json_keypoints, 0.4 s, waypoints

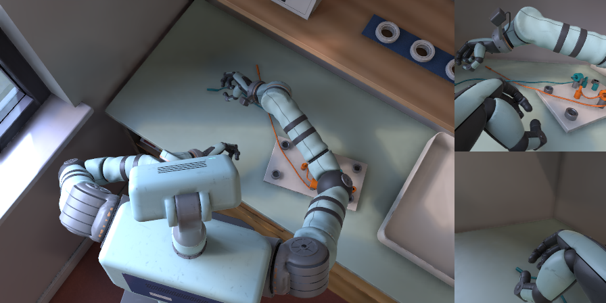R 557 76 68, -28 63 -72, 89 46 6, 8, tips 14 25 90, 14 54 92, 6 37 62. L 344 -26 77, -9 -78 -62, -99 11 0, 8, tips 15 -25 90, 15 -54 92, 6 -36 62. Base. Camera -49 -103 1342, 32 8 -95, 27 -96 1
{"right": {"points": [589.9, -0.2, 155.2, 544.5, 69.5, 67.6, 569.2, 82.2, 69.3], "thumb": [14.4, 25.1, 90.2], "index": [14.5, 54.3, 92.0], "middle": [5.6, 36.7, 61.8]}, "left": {"points": [354.5, 67.6, 151.0, 330.3, -24.8, 77.0, 357.9, -27.8, 77.0], "thumb": [14.6, -24.9, 90.4], "index": [14.7, -54.0, 92.0], "middle": [5.7, -36.5, 62.0]}, "base": [0.0, 0.0, 0.000]}

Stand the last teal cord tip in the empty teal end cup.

{"right": {"points": [614.4, 25.6, 76.5, 570.9, 106.2, -2.3, 597.4, 115.6, -2.3], "thumb": [14.4, 24.8, 91.0], "index": [14.1, 54.3, 91.9], "middle": [5.5, 36.9, 61.5]}, "left": {"thumb": [14.2, -24.2, 90.4], "index": [14.7, -53.6, 91.9], "middle": [5.7, -36.5, 62.1]}}
